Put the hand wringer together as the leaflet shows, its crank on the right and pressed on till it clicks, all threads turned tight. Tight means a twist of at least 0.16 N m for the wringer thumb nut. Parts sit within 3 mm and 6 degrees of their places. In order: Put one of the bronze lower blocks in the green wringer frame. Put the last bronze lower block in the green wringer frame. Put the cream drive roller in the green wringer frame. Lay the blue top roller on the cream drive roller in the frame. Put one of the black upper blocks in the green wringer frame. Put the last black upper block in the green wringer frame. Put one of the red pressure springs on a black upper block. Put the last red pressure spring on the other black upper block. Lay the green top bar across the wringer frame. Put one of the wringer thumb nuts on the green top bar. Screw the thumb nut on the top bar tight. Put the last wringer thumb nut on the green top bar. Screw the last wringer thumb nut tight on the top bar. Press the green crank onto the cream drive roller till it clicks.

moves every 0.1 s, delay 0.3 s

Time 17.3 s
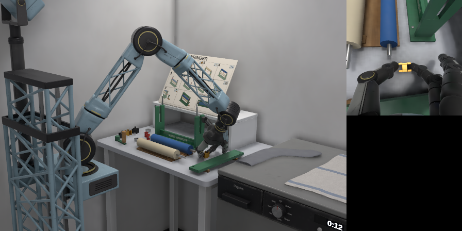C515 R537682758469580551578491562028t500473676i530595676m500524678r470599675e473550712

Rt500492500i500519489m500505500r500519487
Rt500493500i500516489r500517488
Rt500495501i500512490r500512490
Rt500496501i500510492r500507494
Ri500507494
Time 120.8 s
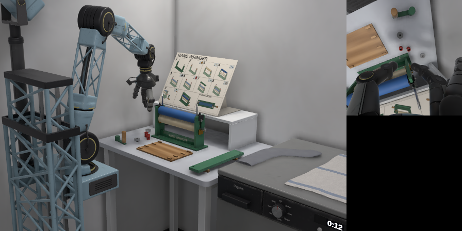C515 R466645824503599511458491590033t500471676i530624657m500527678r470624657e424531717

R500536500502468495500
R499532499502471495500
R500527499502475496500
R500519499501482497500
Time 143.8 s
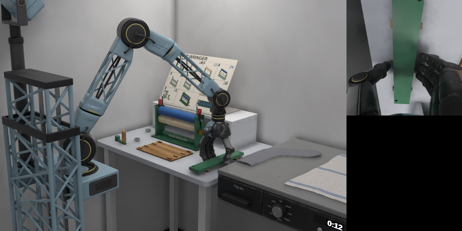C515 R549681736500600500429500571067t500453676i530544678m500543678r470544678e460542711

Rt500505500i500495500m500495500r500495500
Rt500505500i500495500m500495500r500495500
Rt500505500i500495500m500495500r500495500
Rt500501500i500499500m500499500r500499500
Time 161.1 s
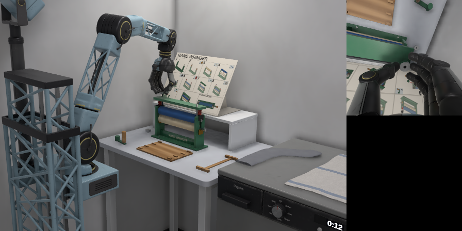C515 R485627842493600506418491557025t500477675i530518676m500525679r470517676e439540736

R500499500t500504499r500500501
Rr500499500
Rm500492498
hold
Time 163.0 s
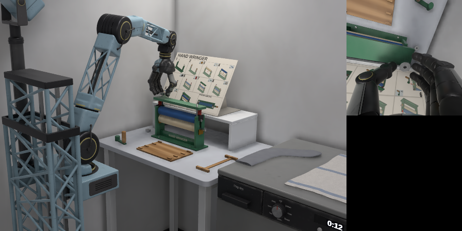C515 R485628842493600506418491557040t500468676i530528677m500531678r470528677e439540736

R482499479496500496500
R476498469495500493500
R492498474
R516500491498500498500
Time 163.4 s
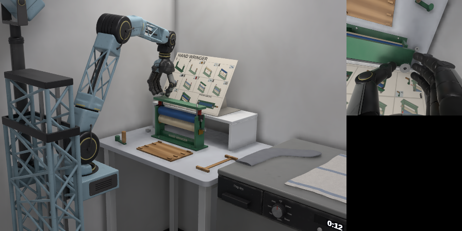C515 R484628840494600504418493557040t500467676i530530678m500531678r470530678e439540736

R530502517
R531501536
R531502539r500491498
R524501535m500493499
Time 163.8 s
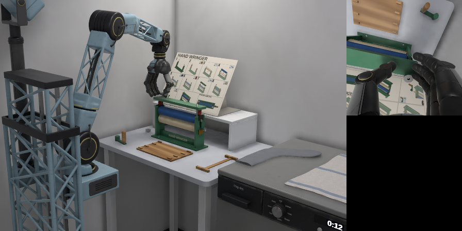C515 R483628832500600500418500557040t500467676i530530678m500531678r470537679e432536730

R508501534m500491499r500499500
R493502528i500492499m500497500
R473500509i500495499
R463498487i500499500m500501500
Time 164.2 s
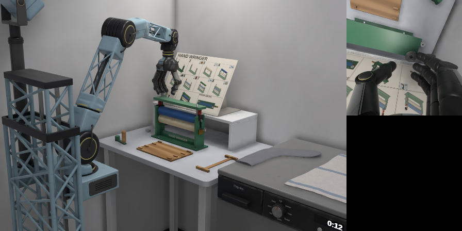C515 R493627848499600499418500557041t500467676i530537679m500532678r470530678e443545743

R470498468
R480499461
R476500461t500507499
R482499468500500501500t500507498
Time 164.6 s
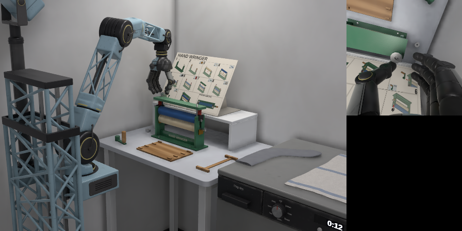C515 R483628849501600500418501557043t500463677i530530678m500530678r470531678e440544745

R509500473t500503499
R531500484t500501500
R536500509
R530501532
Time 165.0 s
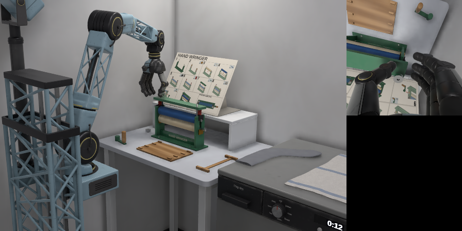C515 R476628834500600500418500557040t500467676i530530678m500530678r470531678e431536731

R529502539r500490498
R524502536r500492498
R516502534m500490499r500498500
R502502532i500494499m500495499
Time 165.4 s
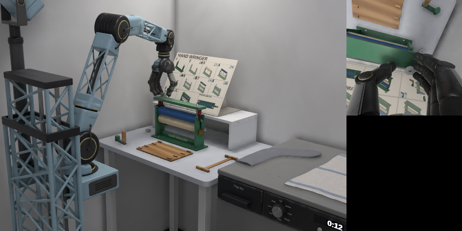C515 R488627839499600500417499556047t500468676i530530678m500538679r470534679e437539735

R479502518i500492499m500499500
R462499498i500498500
R467497474
R478499461i500501500
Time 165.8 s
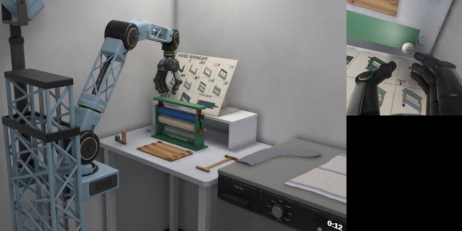C515 R492628852499600499418499557039t500468676i530532678m500530678r470530678e445548748

R476500459t500503499
R477498467t500506499
R499500470t500503499
R522500476t500501500
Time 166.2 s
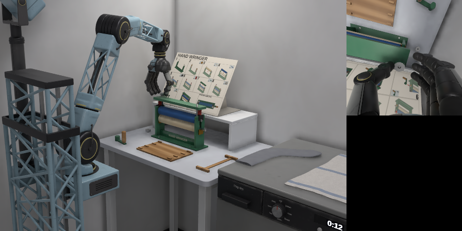C515 R480628841500600500418500557043t500463677i530530678m500530678r470530678e437541739

R534500500
R535501524
R530502537
R523502537r500490498
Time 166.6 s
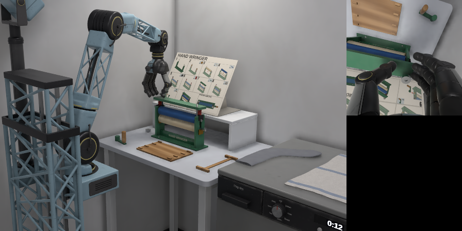C515 R482627831500600500418500557039t500468676i530531678m500530678r470531679e431536729

R521502536m500490499r500497499
R511502533m500491499
R487503524i500493499m500498499
R465501508r500501500
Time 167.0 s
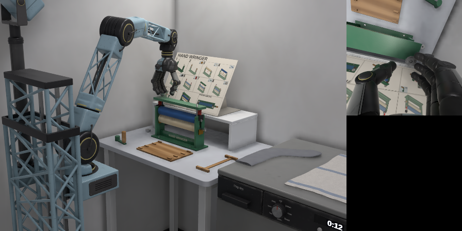C515 R491627845499600500417499556043t500467676i530535679m500534679r470530678e441543741

R464497483i500499500m500501500
R475498463
R478499460
R475499465t500505499
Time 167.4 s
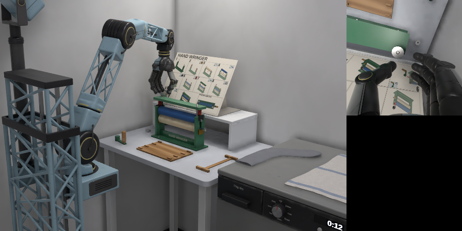C515 R485628852500600500418500557039t500467676i530530678m500530678r470530678e442546747

R491500468t500505499
R512500472t500502499
R530500491
R537500514
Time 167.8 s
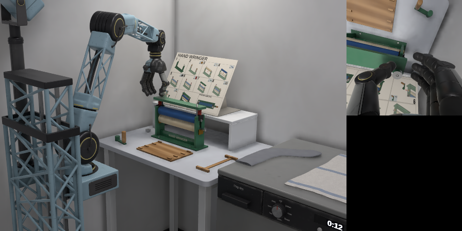C515 R476628836500600500418500557041t500466676i530530678m500530678r470531678e433537733

R530502532t500499500
R524503538r500490499
R524503538r500493499e518522536
R517503533m500492499r500498500
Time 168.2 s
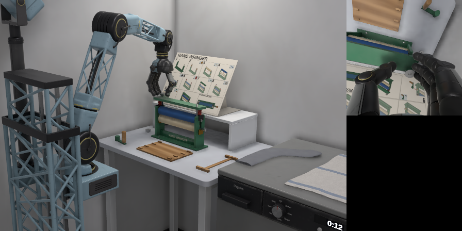C515 R487627836499600500417499556040t500468676i530530678m500531678r470539679e435538732

R494501528i500493499
R472501517i500492498m500499500
R464499492i500498499
R470498469
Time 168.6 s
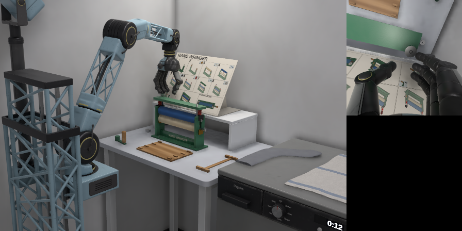C515 R494628850499600500418499557040t500467676i530534679m500530678r470530678e444546746

R477498460
R477500463
R485500467t500506500
R497500472t500503500
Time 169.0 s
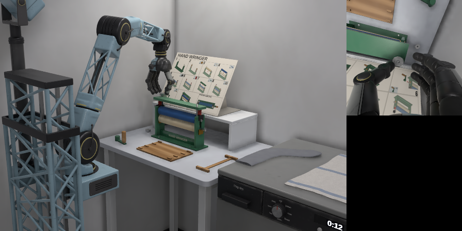C515 R482628845500600500418500557045t500462676i530530678m500530678r470530678e438542742

R506500487
R508500500
R506501504
hold
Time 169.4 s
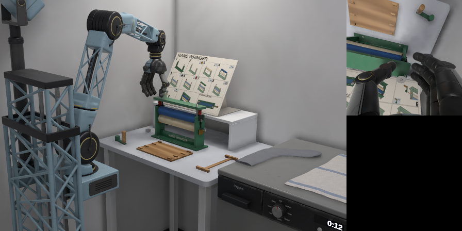C515 R477628832500600500418500557039t500467676i530530678m500530678r470530678e430536730

hold
R517500501
R532501504
R532502520
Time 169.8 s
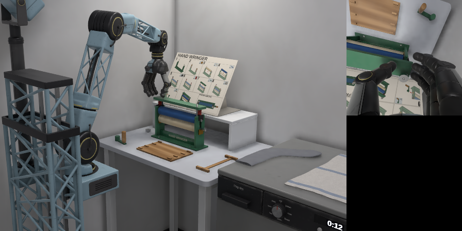C515 R479628833500600500418500557039t500467676i530530678m500530678r470530678e431536731

R524502535
R523502540r500490498
R521504534m500492498r500497499
R500501528m500497499r500499500
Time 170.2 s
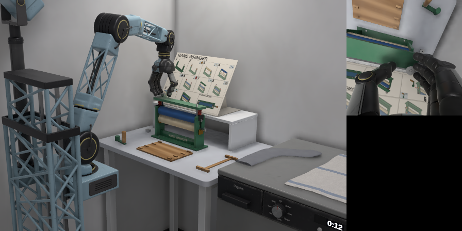C515 R488627839499600500417499556047t500467676i530530678m500537679r470534679e437539735

R476501521i500493500r500501501
R464499496i500497500r500501500
R468498471i500499500m500501500
R476498461
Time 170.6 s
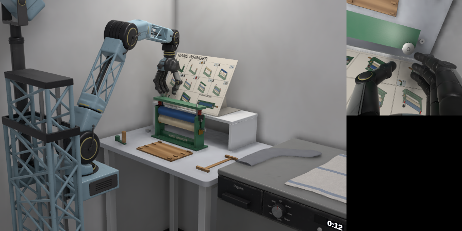C515 R492629852499600499418499557039t500467676i530532678m500530678r470530678e444547748

R476500463
R481500466i500501500
R496500468t500504499
R520499479t500501499
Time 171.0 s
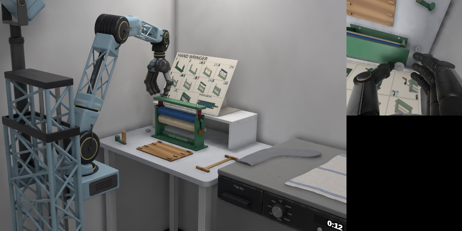C515 R480628842500600500418500557045t500463677i530530678m500531678r470530678e436540739

R537500497
R536501521
R527502537
R523504539r500488498
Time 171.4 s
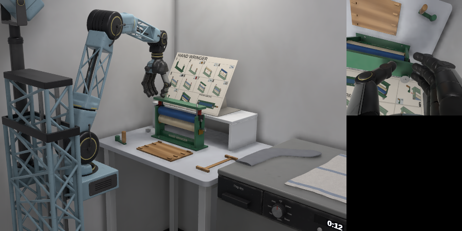C515 R481628831500600500418500557040t500468676i530531678m500531678r470531678e431536729

R524505535m500495500r500496499
R506503532m500495500r500499500
R488504529i500493500m500498501
R467502508
